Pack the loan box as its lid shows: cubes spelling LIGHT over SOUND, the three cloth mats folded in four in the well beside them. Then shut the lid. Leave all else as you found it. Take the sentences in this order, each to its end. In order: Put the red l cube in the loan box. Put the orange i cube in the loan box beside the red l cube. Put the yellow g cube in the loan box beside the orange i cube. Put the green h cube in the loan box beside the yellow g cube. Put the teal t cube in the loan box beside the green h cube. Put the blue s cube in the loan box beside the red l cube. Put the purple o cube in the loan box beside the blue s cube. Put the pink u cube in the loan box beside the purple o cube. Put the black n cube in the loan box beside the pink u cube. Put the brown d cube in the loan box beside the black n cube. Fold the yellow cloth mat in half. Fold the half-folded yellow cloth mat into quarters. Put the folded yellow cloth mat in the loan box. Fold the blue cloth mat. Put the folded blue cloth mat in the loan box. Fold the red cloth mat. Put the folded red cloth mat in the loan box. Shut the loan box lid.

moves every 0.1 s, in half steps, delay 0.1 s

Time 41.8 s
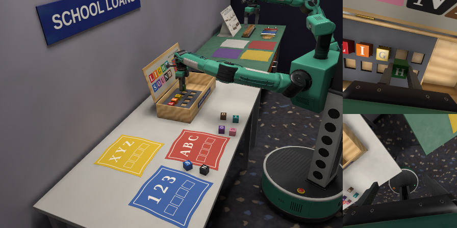C531 R630631760500600500576500565110e719598742 L501706679499600500541500591034e562651607

L496498484500498500500 B500498495
L500498494
hold
hold
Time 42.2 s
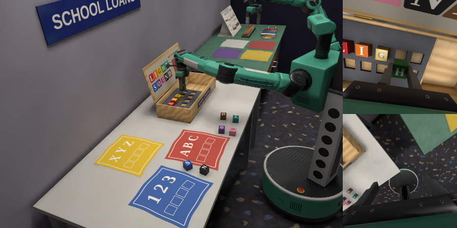C531 R632631762500600500577500563110e721598743 L501706680500600500541500591034e562653608

hold
hold
L499510502e499498515
L491526506e499496523
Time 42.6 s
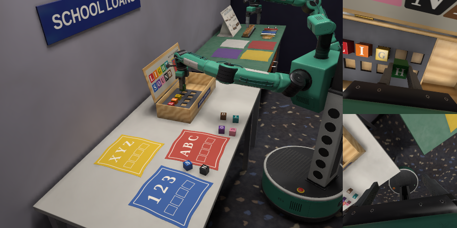C531 R632631762500600500577500563110e721598743 L501706680500600500541500591034e562653608

L487532507e499494529
L489528507e499494529
L497516503e499498519
hold
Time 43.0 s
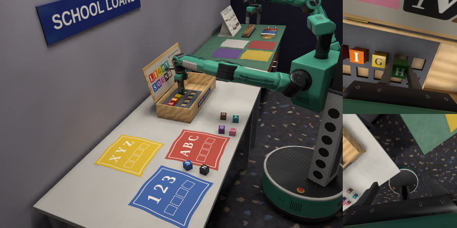C531 R632631762500600500577500563110e721599743 L499712681500600500541500591034e562651612

hold
L502496500
L502498501
L502508501
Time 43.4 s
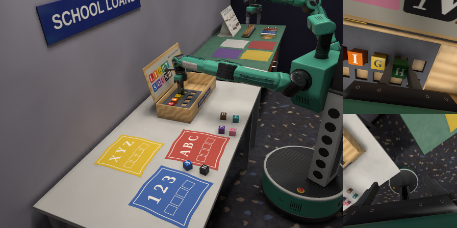C531 R632631761500600500577500563110e721598743 L498713681500600500541500591034e562651612

L502518501e499502513
L502524500e499500513
L504522499e499498513
L504514499
